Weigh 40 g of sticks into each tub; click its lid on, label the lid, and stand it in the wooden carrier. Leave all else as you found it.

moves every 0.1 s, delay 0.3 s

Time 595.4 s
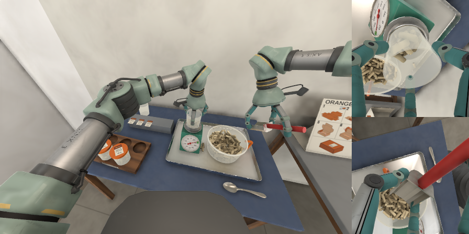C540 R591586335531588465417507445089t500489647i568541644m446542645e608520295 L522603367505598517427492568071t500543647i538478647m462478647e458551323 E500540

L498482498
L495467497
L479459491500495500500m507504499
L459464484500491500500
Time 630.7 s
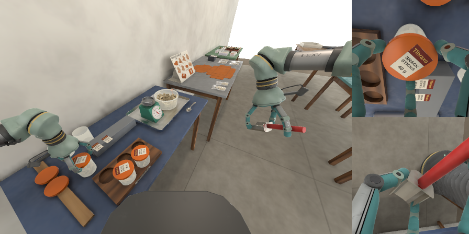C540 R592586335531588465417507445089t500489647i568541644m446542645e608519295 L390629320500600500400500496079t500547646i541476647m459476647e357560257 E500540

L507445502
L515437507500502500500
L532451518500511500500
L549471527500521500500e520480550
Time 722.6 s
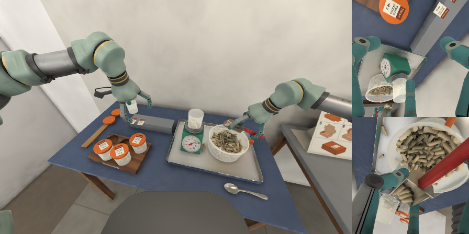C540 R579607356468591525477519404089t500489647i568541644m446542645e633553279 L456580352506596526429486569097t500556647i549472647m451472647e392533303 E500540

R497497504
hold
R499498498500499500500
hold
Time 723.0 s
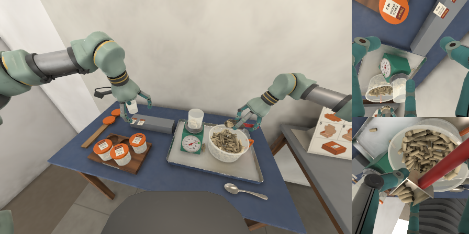C540 R578606361457590509522520405089t500489647i568541644m446542645e627553287 L457580352506596526429486569097t500556647i549472647m451472647e392533302 E500540

hold
hold
R493490503e493492508
R484481506500499499500
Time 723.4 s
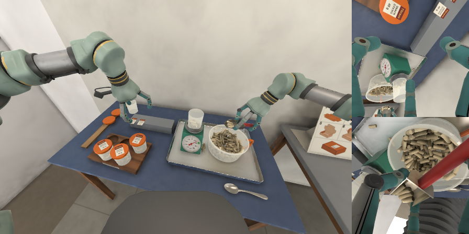C540 R578606361456590508524520405089t500489647i568541644m446542645e626553288 L456580352506596526429486569097t500556647i549472647m451472647e392533302 E500540

R470475513500497499500
R459475518500495499500
R451478523500494500500
R448479525500494500500
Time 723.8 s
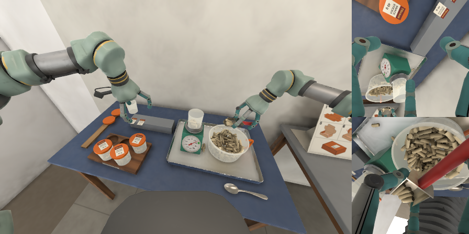C540 R575603362456590508524520405089t500489647i568541644m446542645e625551290 L456580352506596526429486569097t500556647i549472647m451472647e392533302 E500540

R447480525500495500500
R448480523501495499500
R454482520501496499500
R461484516501496497500
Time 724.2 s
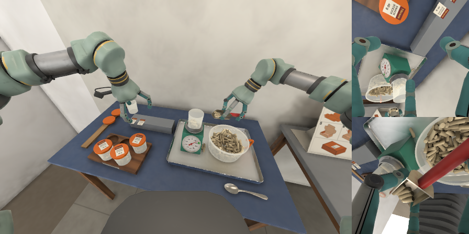C540 R560596370456590505531520407089t500489647i568541644m446542645e615546300 L457580352506596526429486569097t500556647i549472647m451472647e392533302 E500540

R469485510504495487500
R476485504509493475500
R481484499512494465500
R484484495514497462500
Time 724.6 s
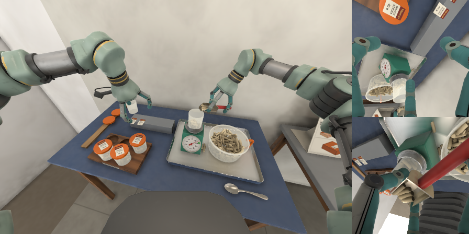C540 R545590377458591503536519409089t500489647i568541644m446542645e601542310 L457580352506596526429486569097t500556647i549472647m451472647e392533302 E500540

R486484494514499462500
R488485494514500463500
R491487495512500468500
R493489496510500473500
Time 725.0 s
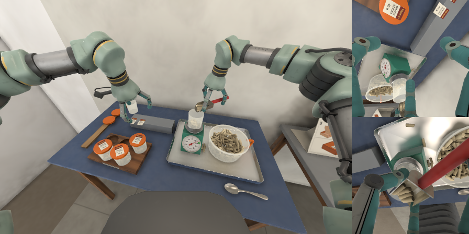C540 R539586378495599514548515414089t500489647i568541644m446542645e587530313 L457580352506596526429486569097t500556647i549472647m451472647e392533302 E500540

R494491496508500478500 L501499499
R493491496507500481500
R492492495507500482500
R491492495506500483500
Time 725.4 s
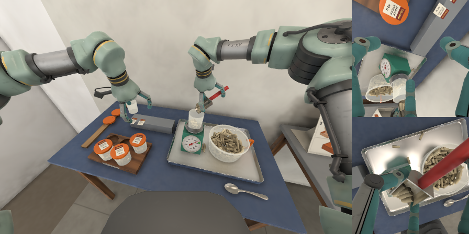C540 R537582377530591528553508415089t500489647i568541644m446542645e573519313 L457580352506596526429486569097t500556647i549472647m451472647e393533302 E500540

R494494496504500487500
hold
hold
hold
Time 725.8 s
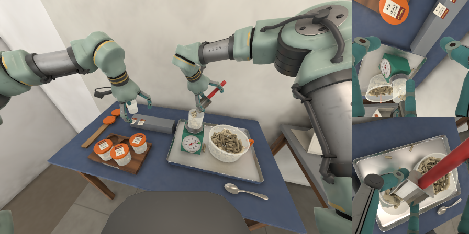C540 R535580376547582534554504416089t500489647i568541644m446542645e560514312 L457580352506596526429486569097t500556647i549472647m451472647e392533302 E500540

hold
hold
R500499498
R501500498
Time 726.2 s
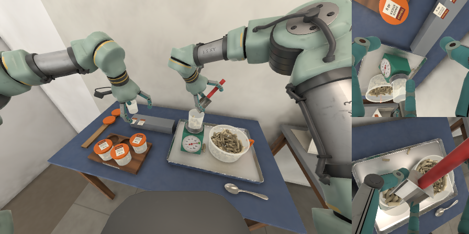C540 R534579376552578535554502416089t500489647i568541644m446542645e557513312 L457580352506596526429486569097t500556647i549472647m451472647e393533302 E500540

hold
hold
hold
hold
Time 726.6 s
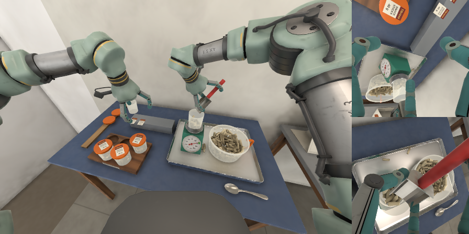C540 R534579376552578535554502416089t500489647i568541644m446542645e557513312 L457580352506596526429486569097t500556647i549472647m451472647e393533302 E500540

R507488494
R512479490500498500500
R517479487499488501500
R517489487498476501500
R519498487496468501500
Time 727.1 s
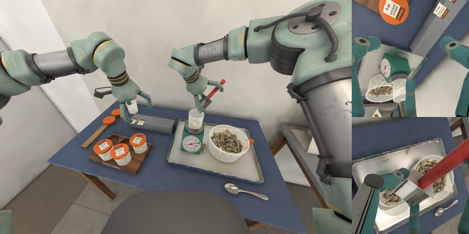C540 R535578375552578535554502416089t500489647i568541644m446542645e557513312 L457581352506596526429486569097t500556647i549472647m451472647e393533302 E500540

R519502486496465501500
R521504485496465501500
R522505484496464501500 L503499500
R524506483496464501500 L517500502499501500500
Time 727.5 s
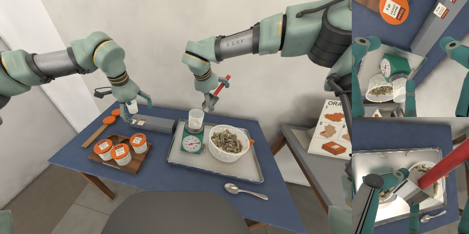C540 R540574372540580545574501433089t500489647i568541644m446542645e570508307 L457580352506596526429486569097t500556647i549472647m451472647e393533302 E500540

R525506483496464501500 L534502506499502500500
R526507483495465501500 L554504510498504501500
R526508484495465501500 L567506514498504501500
R525508484495465501500 L575506515497505501500
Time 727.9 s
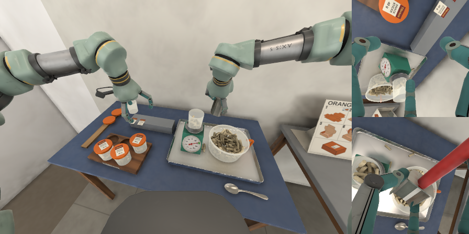C540 R547576367518582554595499470089t500489647i568541644m446542645e592510300 L459581353506597525429486569097t500556647i549472647m451472647e394533303 E500540

R525508484496464501500 L576507515497505500500
R524507483496464501500 L576506515498505500500
R524506483496464501500 L575507515498505500500
R523506484496464501500 L575507515498505501500
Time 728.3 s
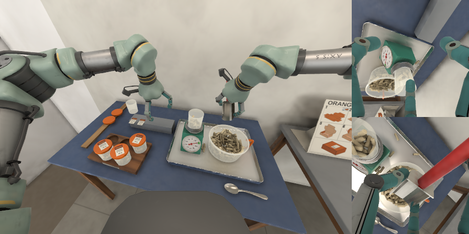C540 R555580362495585552599499511089t500489647i568541644m446542645e611518290 L481583357506597522433488573097t500556647i549472647m451472647e411532313 E500540

R523506485496464501500 L573506515498505501500
R523507485496464501500 L565505513498505500500
R523507485496464501500 L554504510499504500500
R519506486497468501500e507511495 L533502506
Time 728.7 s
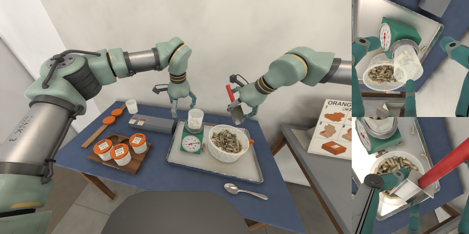C540 R562582356474587541586502551089t500489647i568541644m446542645e624527281 L507586363506598518437490577097t500556647i549472647m451472647e437533320 E500540

R515504488498473501500 L515501502500501499500
R508502492499482500500
hold
hold
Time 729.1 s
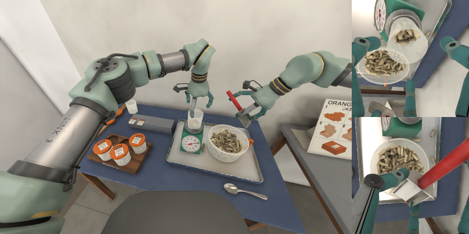C540 R569585351459588523560507580089t500489647i568541644m446542645e629534277 L524588367506599516441491580097t500556647i549472647m451472647e459535320 E500540

hold
hold
R500498498
hold
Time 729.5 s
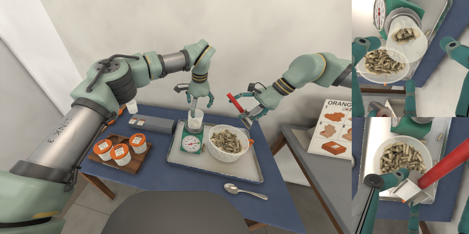C540 R571586350457588518550507586089t500489647i568541644m446542645e630535276 L525588367507599516441492580097t500556647i549472647m451472647e461536320 E500540

L498498498
L497498499
hold
hold
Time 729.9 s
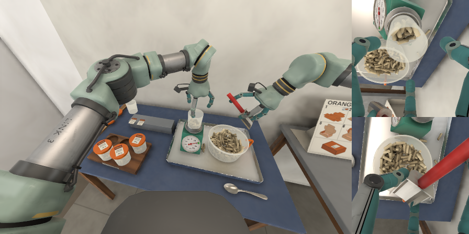C540 R571586350457588518550507586089t500489647i568541644m446542645e630535276 L525588367507598516441492580097t500556647i549472647m451472647e460536320 E500540

hold
L499515497
L499530496
L498542495
L498539497
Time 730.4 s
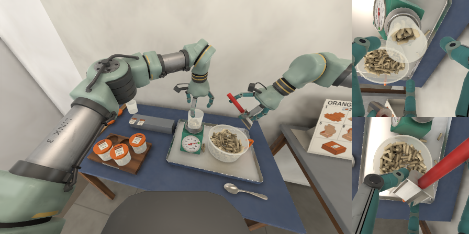C540 R571586350457588518550507586089t500489647i568541644m446542645e630535276 L524588367507598516441492580097t500556647i549472647m451472647e460536320 E500540

L498526498
L499512498
hold
hold
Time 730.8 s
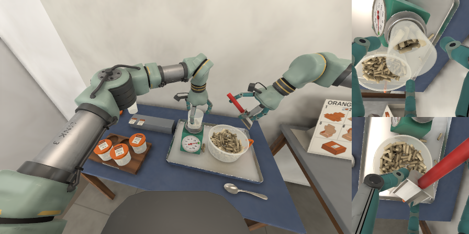C540 R571586350457588518550507586089t500489647i568541644m446542645e630535276 L524599366507599516441492580097t500556647i549472647m451472647e458543322 E500540

Lt500495500i497502500m503502500
L499499499t500487500i490506500m510506500
hold
Lt500490500i490506500m510506500
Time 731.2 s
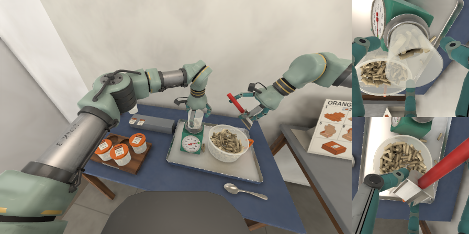C540 R571586350457588518550507586089t500489647i568541644m446542645e630535276 L524603366507598516441492580097t500556647i549472647m451472647e458545322 E500540

Lt500489500i490506500m510506500
Lt500499499i498501499m502501499
Lt500496499i495502499m506503499
Lt500495498i493504498m508505498
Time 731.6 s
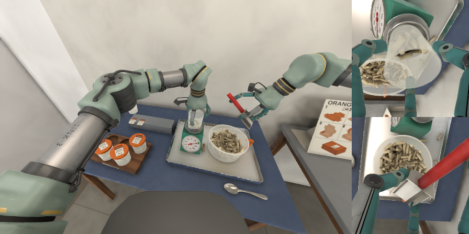C540 R571586350457588518550507586089t500489647i568541644m446542645e630535276 L524603366507598516441492580075t500544647i540477647m460477647e458545322 E500540

L499496498
L499483499t500492499i491505499m509506498
L495468498
L480460495
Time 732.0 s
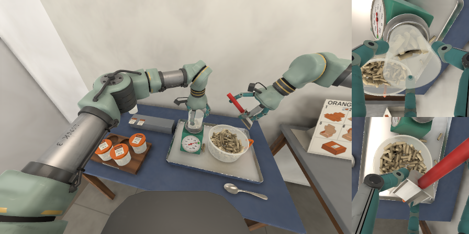C540 R571586350457588518550507586089t500489647i568541644m446542645e630535276 L524603366507598516441492580071t500543646i538478646m462478647e458545322 E500540

L460464490
L442479486500499500500
L432494485e432499500
L428505484500498500500e430506497
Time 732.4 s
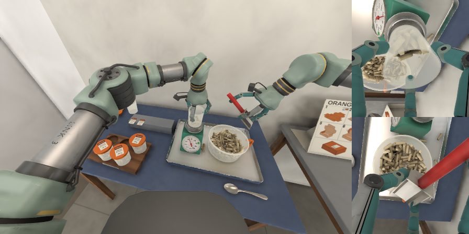C540 R571586350457588518550507586089t500489647i568541644m446542645e630535276 L523595366507598516441491580070t500542647i537479647m462478647e457540321 E500540

L428509484e431510493
R500499499 L429509483
L429510483499499501500
L429509483499498500500
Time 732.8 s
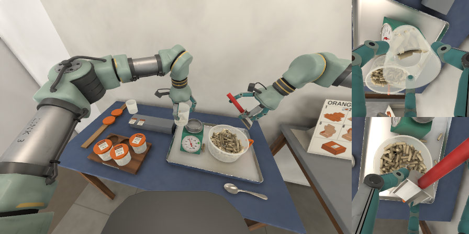C540 R571586350457588518550507586089t500489647i568541644m446542645e630535277 L503591362507598516440491579070t500542647i537479647m462478647e435537321 E500540

L428510484
L428509484500498500500
L428509484
L429509484
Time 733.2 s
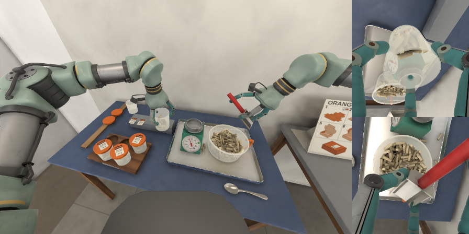C540 R572586350457588518550507586089t500489647i568541644m446542645e630535276 L479594356507598516439491578070t500542647i537479647m462478647e411540315 E500540

L429509484500499501500
L429509484
L430509484499498500500
L437508486
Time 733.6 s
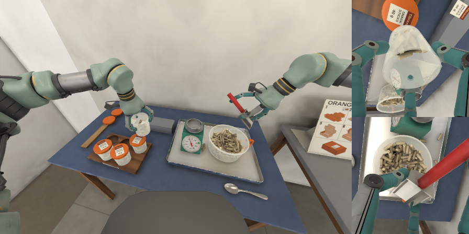C540 R572586350457588518550507586089t500489647i568541644m446542645e630535276 L455598351507598517437491577070t500542647i537479647m462478647e390543304 E500540

L447507488
L467504492
L484501495
hold
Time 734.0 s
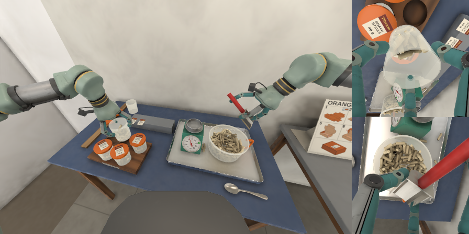C540 R572586350457588518550507586089t500489647i568541644m446542645e630535277 L431601346507598516436492576070t500542647i537479647m462478647e375547290 E500540

hold
hold
hold
hold
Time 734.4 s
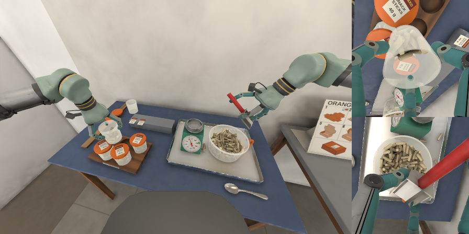C540 R572586350457588518550507586089t500489647i568541644m446542645e631535277 L423603344507599516436492576070t500542647i537479647m462478647e370548284 E500540

hold
L501499500
hold
hold
hold
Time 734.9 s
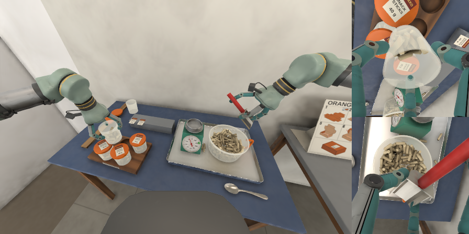C540 R572586350457588518550507586089t500489647i568541644m446542645e630535277 L423603344506599516436492576070t500542647i537479647m462478647e370548284 E500540

hold
B500502498
B499507494
B498516487
B496525479
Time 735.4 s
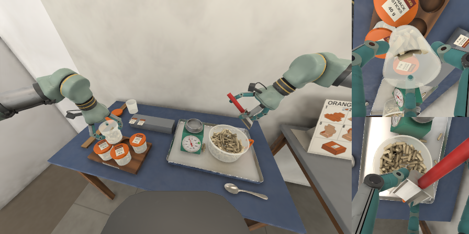C540 R572586350457588518550507586089t500489647i568541644m446542645e630535277 L423603345506599516436492576070t500542647i537479647m462478647e370548284 E500540

B495534471
B495541464
Lm508507499 B494549458
B494555453
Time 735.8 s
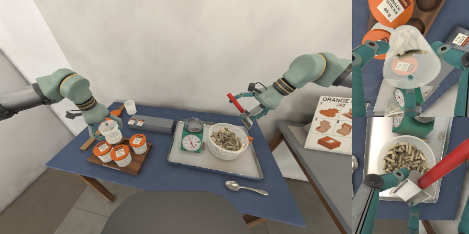C540 R571586350457588518550507586089t500489647i568541644m446542645e630535278 L422603344506599516436492576070t500542647i537479647m462478647e370548283 E500540

B493561448
B494565443
B493570439
B493573437
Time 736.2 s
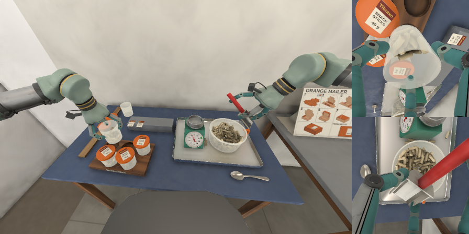C540 R571586350457588518550507586089t500489647i568541644m446542645e632535280 L423603345506599516436492576070t500543647i537479647m462479647e372548282 E500540

B492576436
B492576435
B493576434
B493575435
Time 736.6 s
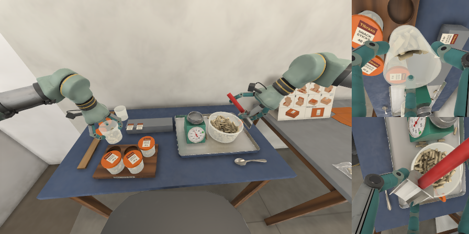C540 R572586350457588518550507586089t500489647i568541644m446542645e632535281 L423603345506599516436492576070t500543647i537479647m462479647e372548282 E500540

B493574437
B493570439
B493566443
Li493505498m509505498 B493561447
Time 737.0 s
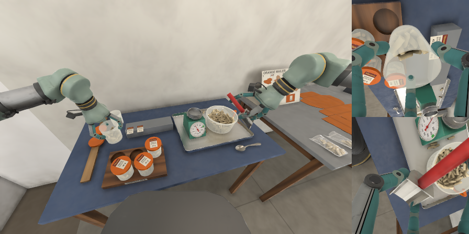C540 R572586350457588518550507586089t500489647i568541644m446542645e633535281 L423603345506599516436492576070t500543647i537479647m462479647e373548283 E500540

B494555453
B495548458
B495541465
B496533471
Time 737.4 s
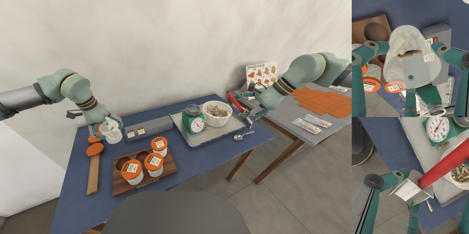C540 R572586350457589518550507586089t500489647i568541644m446542645e633535280 L423603345506599516436492576070t500543647i537479647m462479647e373548283 E500540

B497524479
B498516486
hold
hold
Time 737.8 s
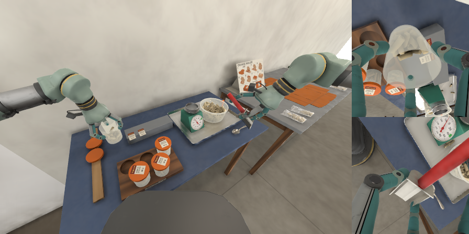C540 R572586350457589518550507586089t500489647i568541644m446542645e632535278 L423603345507599516436492576070t500543647i537479646m462478647e372548284 E500540

hold
hold
hold
hold
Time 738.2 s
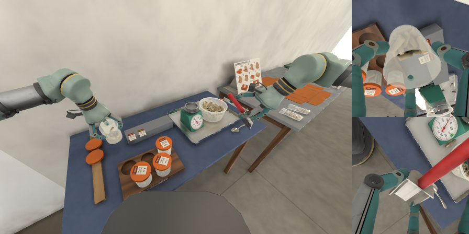C540 R572586350457589518550507586089t500489647i568541644m446542645e631535277 L423603345506599516436492576070t500543647i537479646m462478647e371548285 E500540

L495517497
L493535495500499500500
L491551493
L490554493500498500500
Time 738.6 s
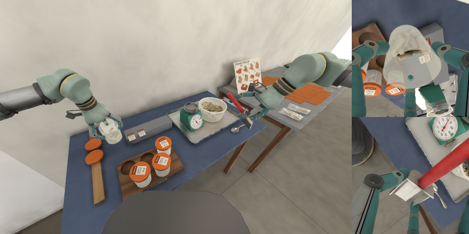C540 R572586350457588518550507586089t500489647i568541644m446542645e630535277 L423603345506599516436492576070t500543647i537479646m462478647e370548284 E500540

L490554493
L490551493
L493538495501499500500
L496524497
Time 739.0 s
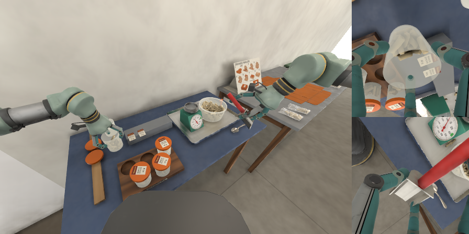C540 R572586350457588518550507586089t500489647i568541644m446542645e630535277 L420619343506599516435492575070t500543647i537479646m462478647e368555282 E500540

L499513499
L500508499
L500505499
hold
